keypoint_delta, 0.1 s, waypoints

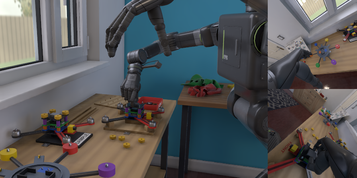R 7 350 1157, 0 100 1, -24 1 -97, 12, tips 18 28 107, 17 64 108, 6 45 63, -10 43 56, -22 41 51. L 14 58 595, 0 100 0, 100 0 8, 96, tips 15 12 123, 21 -106 124, 4 -106 125, -13 -107 122, -28 -104 102. Camera 1194, 0 23 97, 100 -2 0

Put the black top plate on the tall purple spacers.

R500499500497501488503500511t500502499i501497499m500499501r500500500l501500500 L500500500
